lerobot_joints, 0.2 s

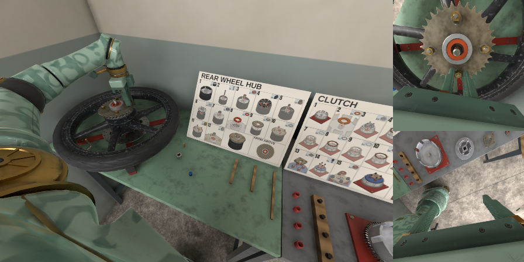R joints 30 137 -22 114 161 -93 29, 313 -477 341, 1 1 -100, 1 -100 -1, 110. L joints 65 80 -48 76 -138 119 84, 434 606 164, 0 1 -100, 76 65 0, 19. Torso joints 292. Base. Head 35 45. Camera 151 47 530, 58 41 -71, 57 -82 0
{"right_j1.pos": 29.9, "right_j2.pos": 137.0, "right_j3.pos": -22.2, "right_j4.pos": 113.8, "right_j5.pos": 160.6, "right_j6.pos": -93.4, "right_j7.pos": 28.8, "right_grip.pos": 100, "left_j1.pos": 65.2, "left_j2.pos": 79.7, "left_j3.pos": -48.3, "left_j4.pos": 76.2, "left_j5.pos": -138.3, "left_j6.pos": 118.9, "left_j7.pos": 84.1, "left_grip.pos": 17, "t1.pos": 292.2, "forward.pos": 0.0, "left.pos": 0.0, "turn_left.pos": 0.0, "pan.pos": 34.9, "tilt.pos": 45.0}

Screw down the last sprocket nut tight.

{"right_j1.pos": 29.8, "right_j2.pos": 136.9, "right_j3.pos": -22.2, "right_j4.pos": 113.7, "right_j5.pos": 160.6, "right_j6.pos": -93.4, "right_j7.pos": 28.8, "right_grip.pos": 100, "left_j1.pos": 62.9, "left_j2.pos": 78.9, "left_j3.pos": -45.1, "left_j4.pos": 75.7, "left_j5.pos": -140.2, "left_j6.pos": 120.5, "left_j7.pos": 112.4, "left_grip.pos": 17, "t1.pos": 292.3, "forward.pos": 0.0, "left.pos": 0.0, "turn_left.pos": 0.0, "pan.pos": 34.8, "tilt.pos": 45.0}
